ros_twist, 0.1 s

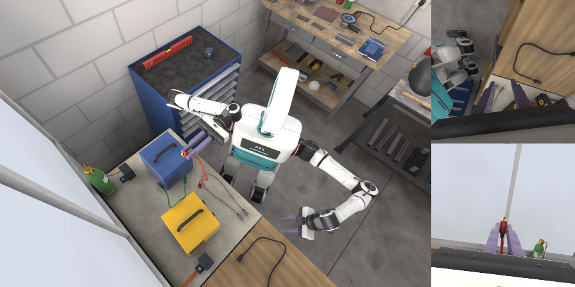R 432 -260 519, 92 -39 -9, -39 -92 0, 19. L 441 235 155, 7 -42 -91, 98 18 0, 43. Base. Camera 770 -40 1314, -46 -15 -87, -38 92 4

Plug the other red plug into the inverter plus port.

right_twist: {linear: {x: 0.031, y: 0.034, z: -0.003}, angular: {x: 0.00, y: 0.00, z: 0.06}}
right_gripper: {position: 0.000}
left_twist: {linear: {x: 0.007, y: -0.012, z: 0.000}, angular: {x: 0.00, y: 0.00, z: 0.00}}
left_gripper: {position: 0.043}
cmd_vel: {linear: {x: -0.009, y: 0.000}, angular: {z: -0.09}}
